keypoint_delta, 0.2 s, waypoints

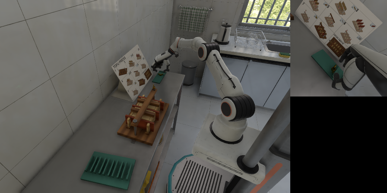R 134 756 1293, 0 100 0, -99 0 12, 31, tips 22 30 158, 22 103 160, 8 62 106, -14 57 94, -30 56 85. Base. Camera 799, 0 63 78, 100 0 0

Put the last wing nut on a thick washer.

R500503495499501498499501503t500500500i500500500m500500500r500500500l500500499 B500500500
